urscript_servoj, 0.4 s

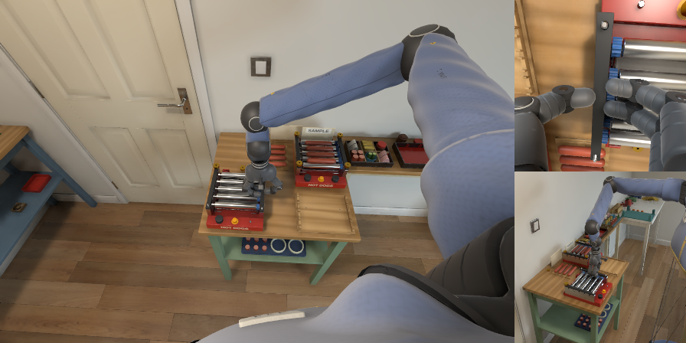R joints 86 40 -114 114 -71 -14 95, 616 -221 88, -2 -6 -100, 38 92 -7, 11, tips 0 -18 158, 15 16 159, -15 16 159. Torso joints 878. Base. Head -19 51. Camera 129 -32 868, 59 -20 -78, -33 -94 0
servoj([1.5046, 0.7050, -1.9896, 1.9969, -1.2351, -0.2413, 1.6658])
rq_move(237)
set_thumb([0.000, -0.018, 0.158])
set_index([0.015, 0.016, 0.159])
set_middle([-0.015, 0.016, 0.159])
set_torso([0.878])
set_base([0.000, 0.000, 0.0000])
set_head([-0.3333, 0.8866])

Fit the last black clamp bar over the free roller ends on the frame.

servoj([1.5040, 0.7042, -1.9895, 1.9956, -1.2348, -0.2417, 1.6656])
rq_move(221)
set_thumb([0.000, -0.023, 0.158])
set_index([0.015, 0.020, 0.159])
set_middle([-0.015, 0.021, 0.160])
set_base([0.000, 0.000, 0.0002])
